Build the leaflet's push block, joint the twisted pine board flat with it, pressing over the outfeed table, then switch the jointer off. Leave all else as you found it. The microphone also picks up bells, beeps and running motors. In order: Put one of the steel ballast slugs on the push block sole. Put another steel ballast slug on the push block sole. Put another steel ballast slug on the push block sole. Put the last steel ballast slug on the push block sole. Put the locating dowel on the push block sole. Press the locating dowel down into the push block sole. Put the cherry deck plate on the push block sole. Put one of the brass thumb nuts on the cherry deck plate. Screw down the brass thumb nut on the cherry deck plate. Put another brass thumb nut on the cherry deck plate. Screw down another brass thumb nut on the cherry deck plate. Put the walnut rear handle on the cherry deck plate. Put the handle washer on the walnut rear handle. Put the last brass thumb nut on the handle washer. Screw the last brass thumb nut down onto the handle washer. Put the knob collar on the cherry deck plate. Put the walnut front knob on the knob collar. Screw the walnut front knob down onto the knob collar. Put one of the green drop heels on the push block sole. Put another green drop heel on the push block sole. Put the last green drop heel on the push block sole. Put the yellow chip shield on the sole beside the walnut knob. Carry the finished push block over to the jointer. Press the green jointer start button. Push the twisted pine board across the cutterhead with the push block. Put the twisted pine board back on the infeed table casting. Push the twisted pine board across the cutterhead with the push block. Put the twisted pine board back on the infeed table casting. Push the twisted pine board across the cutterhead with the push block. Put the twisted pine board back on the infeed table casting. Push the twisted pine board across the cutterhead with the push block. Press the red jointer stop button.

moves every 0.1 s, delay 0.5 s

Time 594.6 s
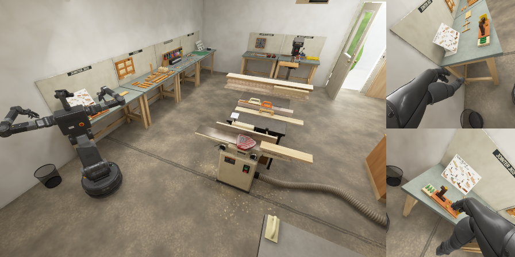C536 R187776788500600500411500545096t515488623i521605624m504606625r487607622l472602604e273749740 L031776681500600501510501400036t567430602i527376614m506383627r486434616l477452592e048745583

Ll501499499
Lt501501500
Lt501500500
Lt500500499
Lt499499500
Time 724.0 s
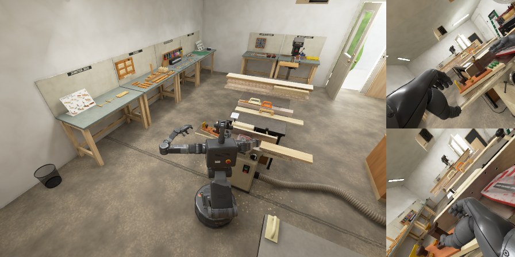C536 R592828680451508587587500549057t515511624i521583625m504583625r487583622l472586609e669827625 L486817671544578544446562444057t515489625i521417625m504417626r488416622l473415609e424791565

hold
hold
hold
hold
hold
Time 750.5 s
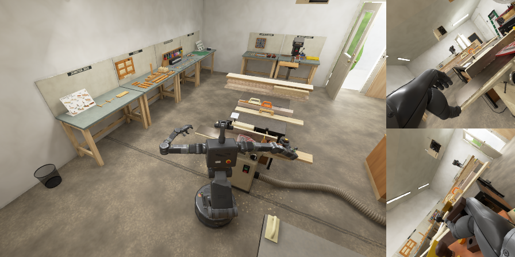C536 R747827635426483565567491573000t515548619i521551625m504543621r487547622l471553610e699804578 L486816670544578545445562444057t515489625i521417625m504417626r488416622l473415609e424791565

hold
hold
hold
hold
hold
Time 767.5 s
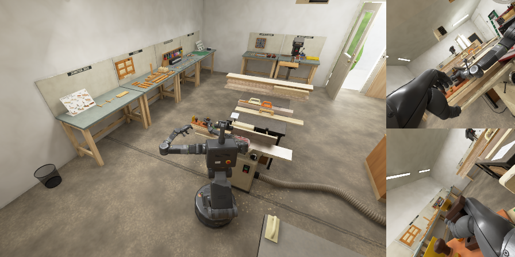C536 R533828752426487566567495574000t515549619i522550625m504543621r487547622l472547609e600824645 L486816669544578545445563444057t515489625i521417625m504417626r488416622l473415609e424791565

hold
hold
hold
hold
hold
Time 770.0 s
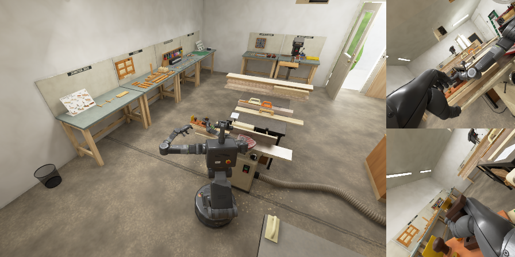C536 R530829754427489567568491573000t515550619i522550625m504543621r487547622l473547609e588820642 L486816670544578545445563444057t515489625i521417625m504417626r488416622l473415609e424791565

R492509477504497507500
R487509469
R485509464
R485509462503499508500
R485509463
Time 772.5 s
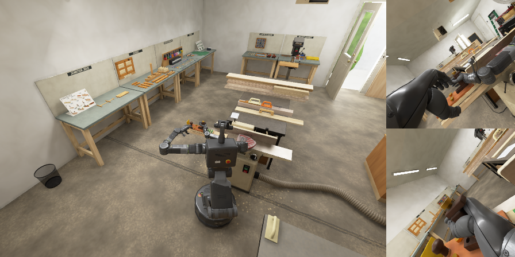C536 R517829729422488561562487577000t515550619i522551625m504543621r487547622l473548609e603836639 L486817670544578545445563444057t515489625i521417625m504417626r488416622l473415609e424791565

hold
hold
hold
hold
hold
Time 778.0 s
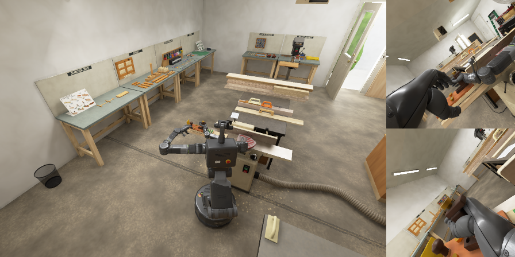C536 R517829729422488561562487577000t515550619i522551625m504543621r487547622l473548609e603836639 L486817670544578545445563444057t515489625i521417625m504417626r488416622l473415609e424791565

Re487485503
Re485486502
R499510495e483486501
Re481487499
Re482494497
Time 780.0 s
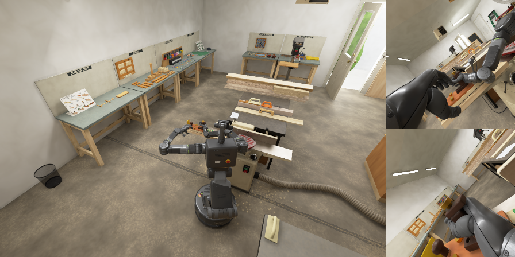C536 R517829729422488562563488577000t515550619i522551625m504543621r487547622l473548609e601810649 L486817670544578545445563444057t515489625i521417625m504417626r488416622l473415609e424791565

R499503494501502509500
R499494494501503510500e494515496
R499480494502504512500e497516496
R501467492503505513500e500515496
R515463488503505511500l503499499e515513499
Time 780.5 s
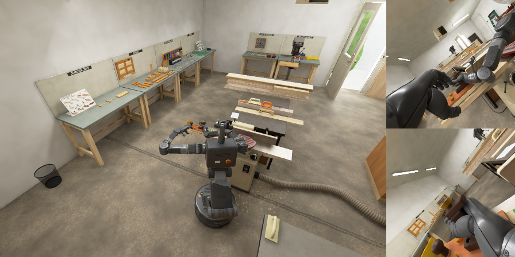C536 R517829729422488562563488577000t515550619i522551625m504543621r487547622l473548609e601810649 L486817670544578545445563444057t515489625i521417625m504417626r488416622l473415609e424791565

R532470485503504508500e533516499
R547486482e548522497
R552490481l502501500
R554492480
R555492478e556501493
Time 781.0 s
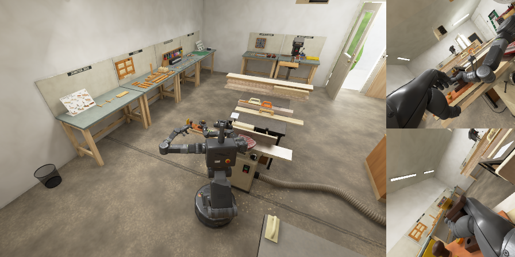C536 R517822728426482564566493574000t514550619i522550625m504543621r487547622l471547609e603814649 L486817671544578544446562444057t515489625i521417625m504417626r488416622l473415609e424791565

R553493477l502501500e554498490
R553493478e553496487
R553493479e551495484
R553493479l502501500e551494480
R553493479e550493477 L504502502
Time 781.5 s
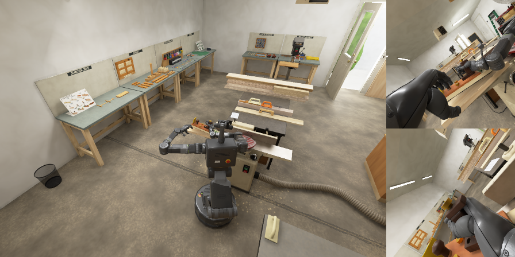C536 R538818720429479567569495572000t514550619i522550625m504543621r487547622l473547608e627821647 L486817671544578544445562444057t515489625i521417625m504417626r488416622l473415609e424790565

R553493479e548491473 L507505506501500500500
R553493478e547489470 L511509511501499499500
R552492478l501501500e546487466 L513510514
R553493478e544486463 L516513515501499499500
R553494479e541484460 L516513516502499499500
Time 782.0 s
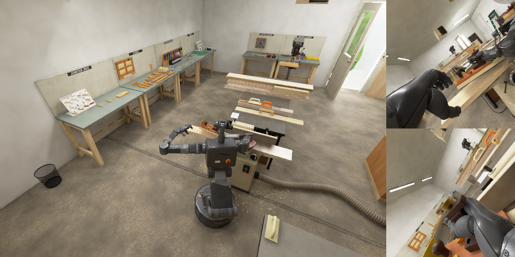C536 R568818708429479567569494572000t514550619i522550625m504543621r487547622l473548608e654820640 L486817671544578544446562444057t515489625i521417625m504417626r488416622l473415609e424790565

R553495479l502501500e538483456 L515513516502499499500
R553495479e534482454 L514512515
R553494479l503501500e531480451 L511510512501499500500
R554495479e527478449 L508508508501499499500
R554494478 L504502504
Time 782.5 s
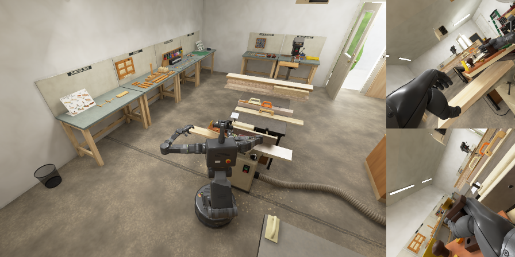C536 R594817697428478566569494572000t514550619i522550625m504543621r487547622l472549608e677814623 L492822678545577546447564444057t515489625i521417625m504417626r488416622l473415609e425797572

R552495478l501501500
R551495479
R552495480
R552495480
R551496480
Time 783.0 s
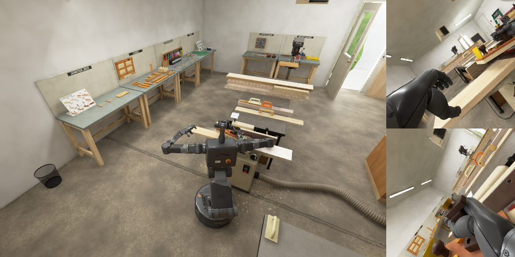C536 R621817687428478566569494572000t514550619i522550625m504543621r487547622l473550608e694805598 L498828685545575548449566445057t515489625i521417625m504417626r488416622l473415609e427805580

R541495483e500486468
R530495487
R514495493
Rl502501500
hold
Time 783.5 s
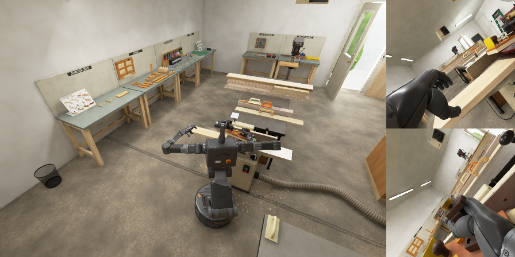C536 R648817676428478566569494572000t514550619i522550625m504543621r487547622l472550608e700793574 L498828685545575548449566445057t515489625i521417625m504417626r488416622l473415609e427805581

hold
hold
Rl502501500
hold
R499496499 L499499497
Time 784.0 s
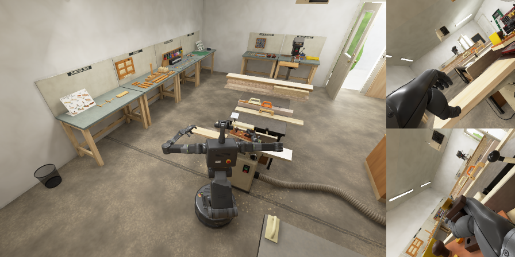C536 R659817671428478566568494573000t514551619i522550625m504543621r487547622l473551608e700788564 L498828685545575548449566445057t515489625i521417625m504417626r488416622l473415609e427805581

L499499496
R499496498l502501500
L499499498
hold
Rl501501500
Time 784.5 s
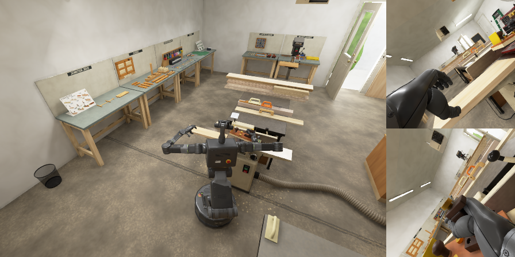C536 R659817672428478566569494573000t514551619i522550625m504543621r487547622l473551608e700788565 L498828685545575548449566445057t515489625i521417625m504417626r488416622l473415609e427805581

hold
Rt509536472
hold
hold
hold
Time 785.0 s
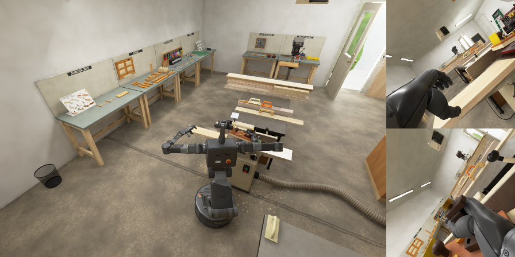C536 R659817671428478566569494573000t514551619i522550625m504543621r487547622l473552608e700788564 L499828684545575548449566445057t515489625i521417625m504417626r488416622l473415609e427805580

hold
Ri496470482
Rl502501500
hold
hold
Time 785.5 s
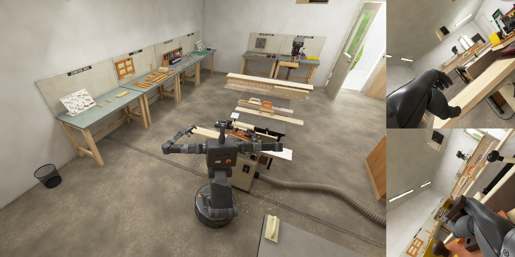C536 R659817671428478566569494573000t514551619i522550625m504543621r487547622l472552608e700788564 L499828684545575548449566445057t515489625i521417625m504417626r488416622l473415609e427805580

hold
hold
hold
hold
hold
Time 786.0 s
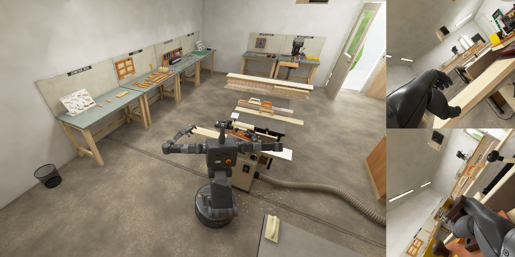C536 R659817671428478566569494573000t514551619i522550625m504543621r487547622l473553608e700788564 L499828684545575548449566445057t515489625i521417625m504417626r488416622l473415609e427805580

Rl502501501
hold
hold
Rl502499499
hold
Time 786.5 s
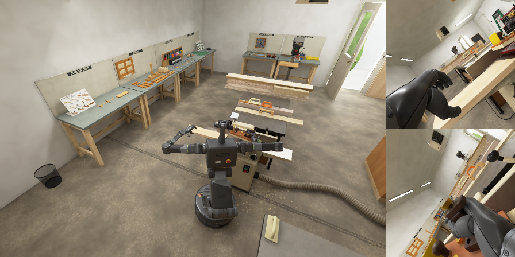C536 R659817671428478566569494573000t514551619i522550625m504543621r487547622l473553608e700788564 L499828684545575548449566445057t515489625i521417625m504417626r488416622l473415609e427805580

hold
Rl501502501
hold
hold
Rl502499500
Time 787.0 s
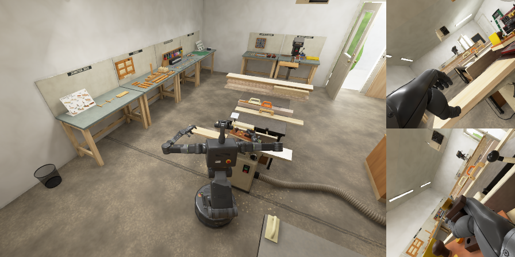C536 R659817671428478566569494573000t514551619i522550625m504543621r487547622l473553608e700788564 L499828684545575548449566445057t515489625i521417625m504417626r488416622l473415609e427805580

hold
hold
hold
Rl502499500
hold
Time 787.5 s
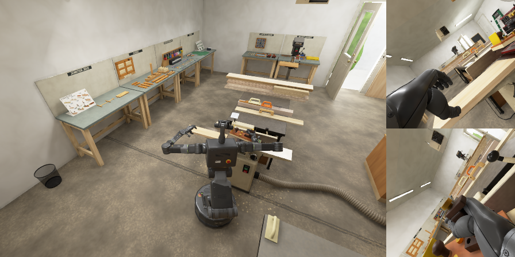C536 R659817671428478566569494573000t514551619i522550625m504543621r487547622l472554609e700788564 L499828684545575548449566445057t515489625i521417625m504417626r488416622l473415609e427805580

hold
hold
Rt509537472
hold
hold
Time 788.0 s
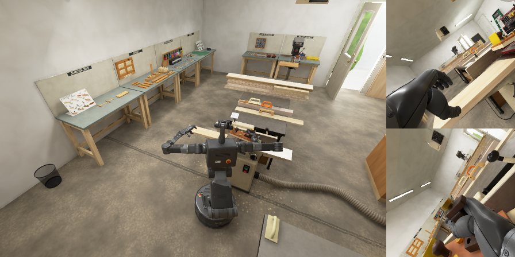C536 R659817671428478566569494573000t514551619i522550625m504543621r487547622l473552609e700788564 L499828684545575548449566445057t515489625i521417625m504417626r488416622l473415609e427805580

hold
hold
hold
hold
hold
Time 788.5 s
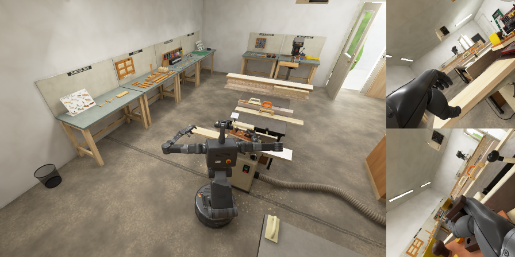C536 R659817671428478566569494573000t514551619i522550625m504543621r487547622l473552609e700788564 L499828684545575548449566445057t515489625i521417625m504417626r488416622l473415609e427805580

hold
hold
hold
hold
Rl501500500
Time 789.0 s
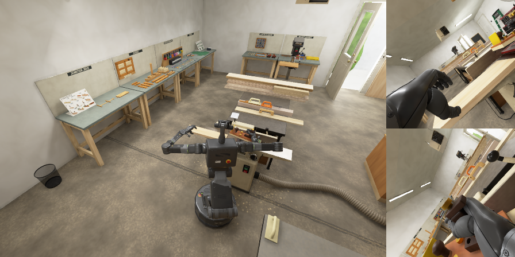C536 R659817671428478566569494573000t514551619i522550625m504543621r487547622l473552609e700788564 L499828684545575548449566445057t515489625i521417625m504417626r488416622l473415609e427805580

hold
hold
Rl502500500
hold
hold
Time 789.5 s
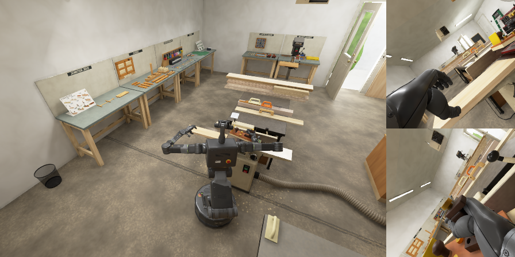C536 R659817671428478566569494573000t514551619i522550625m504543621r487547622l473552609e700788564 L499828684545575548449566445057t515489625i521417625m504417626r488416622l473415609e427805580

hold
hold
hold
hold
hold
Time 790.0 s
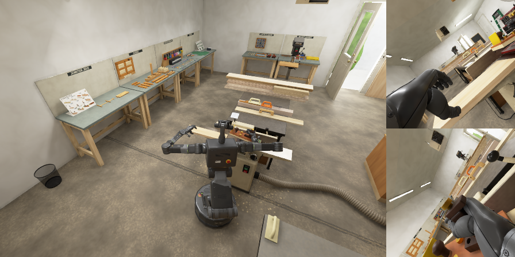C536 R659817671428478566569494573000t514551619i522550625m504543621r487547622l472551609e700788564 L499828684545575548449566445057t515489625i521417625m504417626r488416622l473415609e427805580

hold
hold
hold
Rl503500500
hold
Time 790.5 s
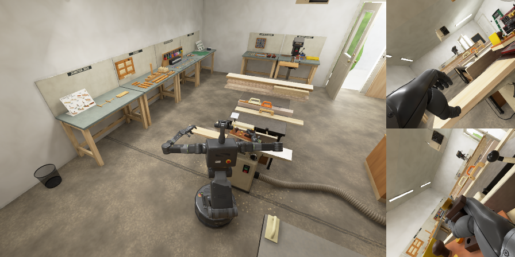C536 R659817671428478566569494573000t514551619i522550625m504543621r487547622l472551609e700788564 L499828684545575548449566445057t515489625i521417625m504417626r488416622l473415609e427805580

hold
Rl501500500
hold
hold
hold
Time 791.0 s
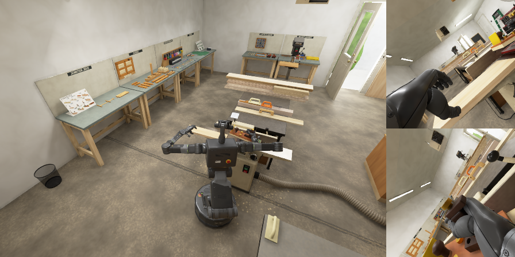C536 R659817671428478566569494573000t514551619i522550625m504543621r487547622l473551609e700788564 L499828684545575548449566445057t515489625i521417625m504417626r488416622l473415609e427805580

L505507500503498499500
Rl502500500 L514517502506495497500
L525530504509493494500
L531538506511491493500
R498495500 L534543506512489492500
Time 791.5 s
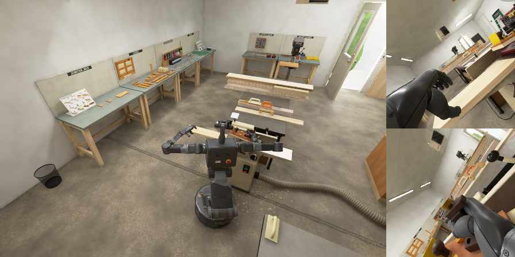C536 R659817671428478566569494573000t514551619i522550625m504543621r487547622l472551609e700788564 L499828684545575548449566445057t515489625i521417625m504417626r488416622l473415609e427805580

L533541506512489492500
L527535505510491493500e550580487
L521527504508493495500
L518521503507494496500e568567478
L517522504506494496500e587566476
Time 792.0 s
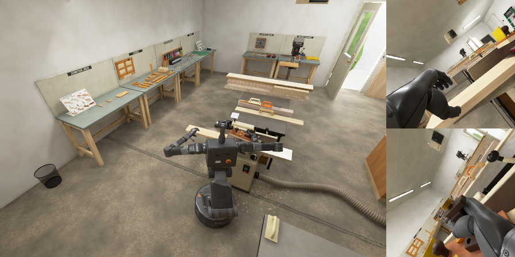C536 R659817671428478566569494573000t514551619i522550625m504543621r487547622l473551609e699788564 L510840687545565562460576449057t515489625i521417625m504417626r488416622l473415609e430818583

L518524511505494496500e595554485
L520520518505495496500t500497500i500503500m500502500r500503500l500502500e587535500
L519514524t500494500e559517515
L516507527502499499500t501482498i500509499m500505499e533505524
L511502526t500496500i500503500m500502500e516499526
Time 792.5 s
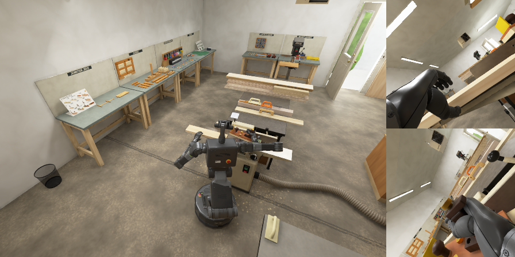C536 R659817671428478566569494573000t514551619i522550625m504543621r487547622l473551609e700788565 L522855690541550577475587457057t515489625i521417625m504417626r488416622l473415609e456856576

L510500523t500504500i500499500m499500500e512498524
L508499517m500498500e509498519
L506498512m500499500e506498513
Li500499500e503499507
hold
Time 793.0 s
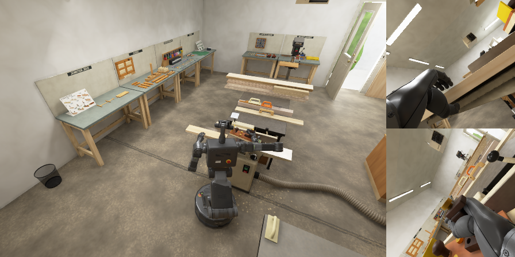C536 R659817671428478566569494573000t514551619i522550625m504543621r487547622l473551609e699788564 L531863701539543581481590461042t516479624i521423625m504421625r488419622l473417609e491873576

hold
L499498499t500496500i500503500m500503500r500503500l500503500
Lt500495500i500505500m500505500r500505500l500504500
Lt500495500i500505500m500505500r500505500l500504500
L499499499t500495500i500505500m500505500r500505500l500504500
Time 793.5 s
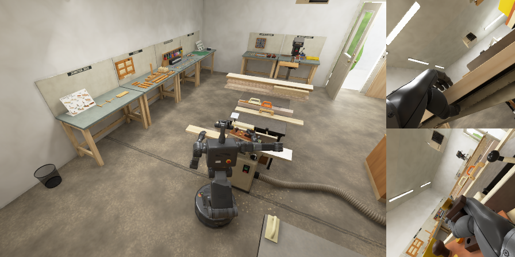C536 R659817671428478566569494573000t514551619i522550625m504543621r487547622l473551609e700788565 L535863708539544581481590461051t515486625i521420625m504420625r488419622l473417609e496872584

Rl503499499 Lt500496500i500505500m500505500r500505500l500504500
Lt500496500i500505500m500505500r500505500l500504500
Rl502500500 Lt500496500i500499500m499500500r500505500l500504500
Ri496469481l501502501 Lt499500500i500501500m500501500r500505500l500505500
Lt501478494i500513497m500507498l500506500
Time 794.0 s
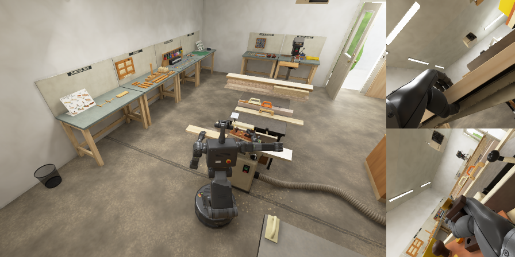C536 R659817671428478566569494573000t514551619i522550625m504543621r487547622l473551609e699788565 L535863708539544581481590461043t515482625i521424625m504424625r488423622l473421609e496872584

Rl502500500 Lt504459482i499525492m501514495r500506498
Lt507448471i499531488m501517493r500509497
Lt506452473m501517493r500510497
L499499500498500500500i499531488m500519493l500501500
Rl501500500 L500496501495500501500t506454474
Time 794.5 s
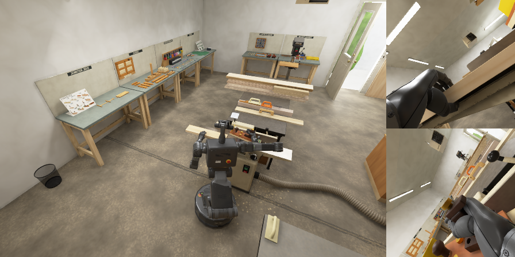C536 R659817671428478566569494573000t514551619i522550625m504543621r487547622l473551609e699788565 L535863708539543581481590461036t515478625i521427626m504427626r488430622l473428609e496872584

L502489502494500502500r501510497
L506482504495502502500e420467531
Rl502500500 L501488502493501502500e408447541
L496494501491499503500e419440541
L491496500490498503500t505453474m502514495e445445534
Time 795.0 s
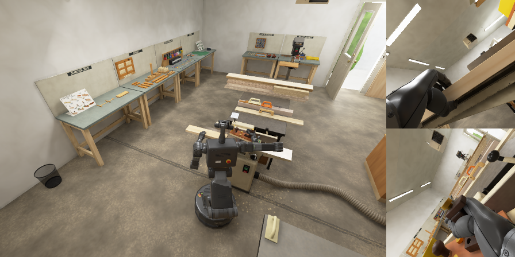C536 R659817671428477566569494573000t514551619i522550625m504543621r487547622l473550609e700788565 L535862707539543582481590462029t515472623i516429624m503428625r487430622l472432609e498872584

L496491501488499504500e461446535
L499484505485499506500e467435542
L501480507481499508500
L502477509480500508500
L503477511480500508500
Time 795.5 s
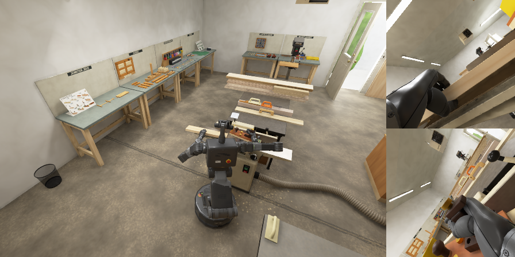C536 R659817672428478566569494573000t514551619i522550625m504543621r487547622l472550609e700788564 L536857709537552577476585454026t515473623i515431624m503431625r488433621l472432609e465856598

L505478513480500508500
L507478515480500509500
L508480517481500509500
L509482518481500509500
L509484519481499508500t504454474i505530488m501515494r500507498
